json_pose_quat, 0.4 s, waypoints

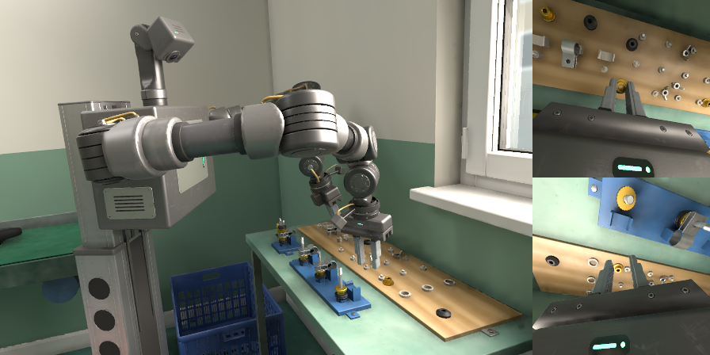R 567 -49 78, 6 9 -99, -82 57 0, 28. L 503 233 92, 34 16 -93, 45 -89 1, 17. Base. Camera 481 -899 455, -17 97 -19, 98 16 -7
{"right": {"position": [0.567, -0.049, 0.078], "rotation": [0.048, -0.464, 0.884, 0.027], "gripper": 0.028}, "left": {"position": [0.503, 0.233, 0.092], "rotation": [0.040, -0.955, -0.227, -0.186], "gripper": 0.017}, "base": [0.000, 0.000, 0.000]}

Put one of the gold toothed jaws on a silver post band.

{"right": {"position": [0.613, -0.016, 0.053], "rotation": [0.012, -0.581, 0.814, 0.008]}, "left": {"position": [0.430, 0.137, 0.116], "rotation": [0.041, -0.956, -0.227, -0.183], "gripper": 0.000}}
